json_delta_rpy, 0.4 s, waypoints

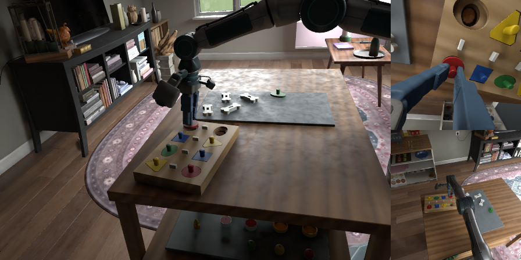R 810 39 62, 8 7 -99, 8 99 7, 15. Base. Camera 483 920 529, 29 -83 -47, -96 -28 -8

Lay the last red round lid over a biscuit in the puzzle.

{"arm": {"position": {"x": 1.9, "y": 0.6, "z": -10.0}, "rotation": {"roll": -0.2, "pitch": 0.2, "yaw": -0.3}, "grip": 0.14}, "base": {"forward": 0.5, "left": 0.8, "turn_left": 0.0}}
